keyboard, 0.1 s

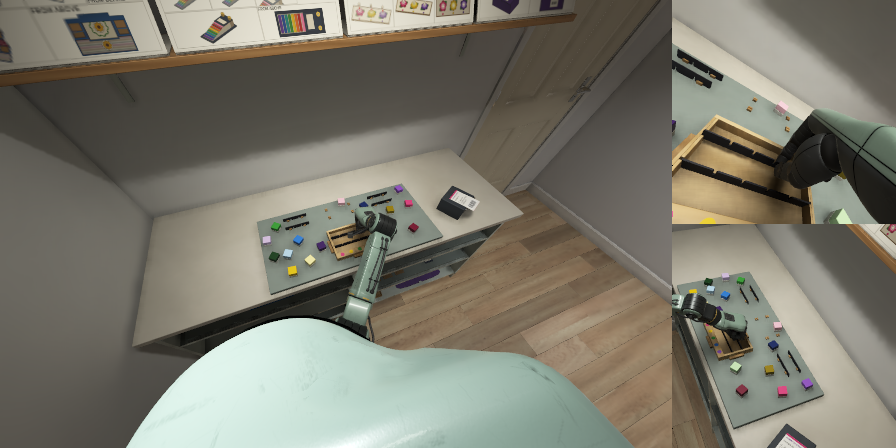R 100 775 566, -4 99 11, -15 -12 98, 0, tips 19 49 148, 22 65 150, 8 54 76, -14 51 67. Base. Camera 826, 0 79 61, 100 0 0

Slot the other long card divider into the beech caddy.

> f2 ring 0 1 0
